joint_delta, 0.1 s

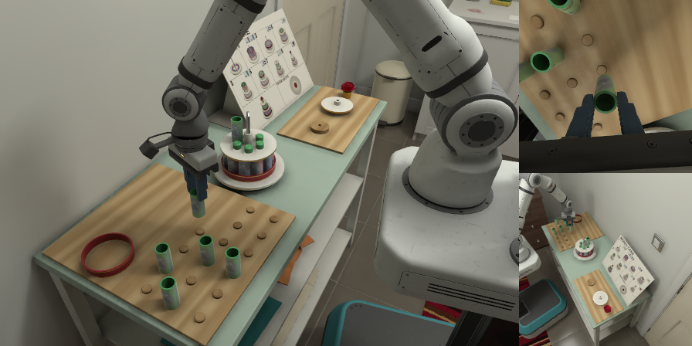R joints -12 36 111 -1 32 -48, 574 105 878, 0 0 -100, 87 -50 0, 27. Torso joints 530. Base. Camera 238 690 1447, 25 -75 -62, -95 -32 0

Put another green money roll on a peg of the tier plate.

R542463496503542454498 B500500500
